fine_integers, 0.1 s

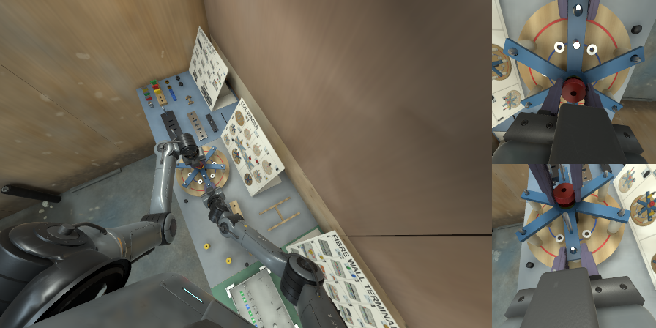R 326 296 109, 43 64 -64, 83 -56 0, 26. L 392 397 133, 0 0 -100, -75 66 0, 43. Base. Head 29 68. Camera 210 28 969, 33 18 -93, 48 -88 0
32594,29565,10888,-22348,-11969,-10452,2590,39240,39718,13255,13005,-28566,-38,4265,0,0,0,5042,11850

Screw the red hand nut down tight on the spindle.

32593,29563,10904,-22368,-11945,-10482,0,39229,39781,13266,12951,-28592,-38,5366,3,4,0,5019,11849
